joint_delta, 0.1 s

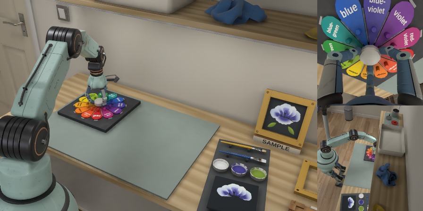R joints -22 53 66 -4 54 -163, 580 236 58, 1 0 -100, -99 -12 -1, 47, tips 0 -32 146, 27 15 146, -27 15 146. Torso joints 282. Base. Camera -472 -698 912, 73 42 -54, 50 -86 1

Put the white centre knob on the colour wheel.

R500502500500498500485t500512496i485491494m515492494 B500500500
